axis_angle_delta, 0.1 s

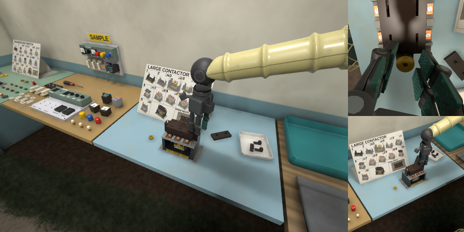R 621 72 161, 0 -1 -100, 89 -45 1, 34. Base. Camera 133 25 579, 76 23 -60, 29 -96 0

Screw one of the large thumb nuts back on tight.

position: -0.1 0.0 -0.1; rotation: 0.00 0.00 1.00 26.4
base: 0.0 0.0 0.0
